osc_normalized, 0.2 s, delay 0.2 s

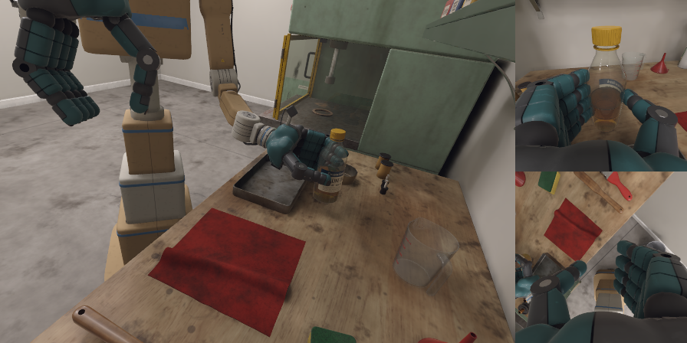R 685 -20 286, 24 13 -96, -4 -99 -15, 55, tips 0 -42 180, 43 39 184, 14 39 184, -14 39 184, -43 39 184. L 627 454 95, 74 65 -16, 65 -76 -3, 56, tips 0 51 180, 43 -31 183, 14 -31 183, -14 -31 183, -43 -31 183. Camera 1134 53 421, -80 32 -50, 31 94 11

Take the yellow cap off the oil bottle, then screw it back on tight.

[-0.002, -0.007, 0.004, 0.000, 0.000, 0.000, 0.29, 0.000, 0.000, 0.000, 0.000, 0.000, 0.000, 0.000, 0.000, 0.000, 0.000, 0.000, 0.000, 0.000, 0.000, 0.000, -0.004, 0.016, -0.030, -0.022, 0.006, 0.023, 0.47, 0.000, 0.000, 0.000, 0.000, 0.000, 0.000, 0.000, 0.000, 0.000, 0.000, 0.000, 0.000, 0.000, 0.000, 0.000]
